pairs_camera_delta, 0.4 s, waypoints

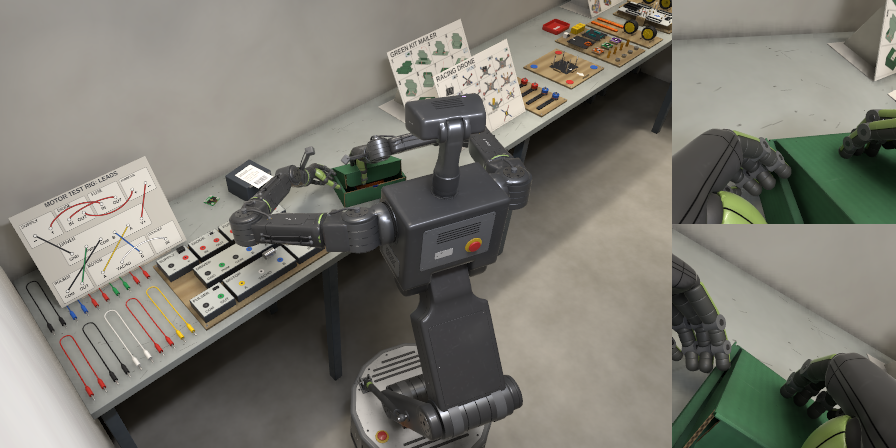R 78 -177 2002, -1 63 78, -35 -73 58, 75, tips 15 4 124, 21 93 125, 4 94 124, -12 89 121, -27 90 109. L -5 -148 1999, 83 34 45, 23 53 -82, 66, tips 15 -6 125, 22 -88 126, 3 -87 125, -12 -88 122, -27 -88 109. Base. Camera 2212, -3 -72 -69

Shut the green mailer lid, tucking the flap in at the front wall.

R: position x=+2 y=+8 z=+6 rotation rx=-0.1 ry=+0.1 rz=-0.1 grip=-17 thumb thumb_x=+0 thumb_y=+9 thumb_z=+0 index index_x=+0 index_y=-7 index_z=+1 middle middle_x=+0 middle_y=-3 middle_z=+1 ring ring_x=+0 ring_y=-2 ring_z=+0 little little_x=+0 little_y=-2 little_z=+0 | L: position x=-1 y=+15 z=+7 rotation rx=-3.3 ry=-0.1 rz=+0.3 grip=-1 thumb thumb_x=+0 thumb_y=+0 thumb_z=+0 index index_x=-13 index_y=+2 index_z=-1 middle middle_x=+2 middle_y=-1 middle_z=+1 ring ring_x=+0 ring_y=+0 ring_z=+0 little little_x=+0 little_y=-2 little_z=-1 | base forward=+0 left=+0 turn_left=+0.0
